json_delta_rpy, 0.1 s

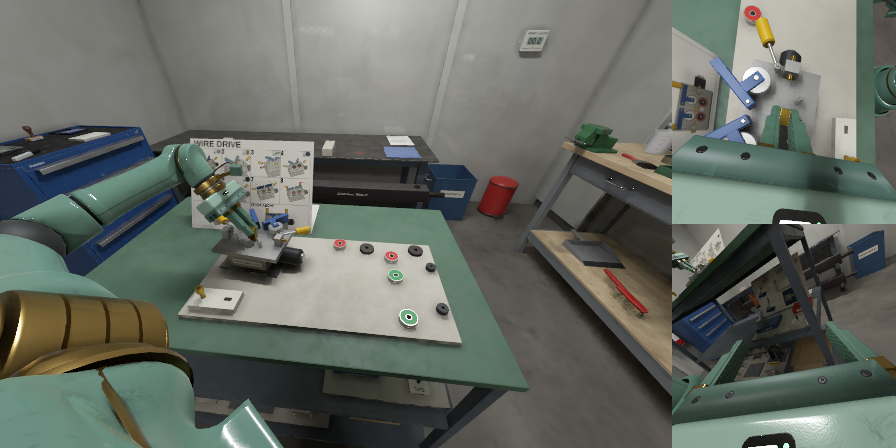R 305 -259 666, 60 79 -7, 76 -60 -26, 110. L 373 530 968, 26 -51 -82, -89 -46 1, 12. Base. Head 40 36. Camera 159 57 1325, 62 52 -59, 64 -77 0

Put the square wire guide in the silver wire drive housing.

{"left": {"position": {"x": 0.1, "y": 0.1, "z": -2.9}, "grip": 0.00}}
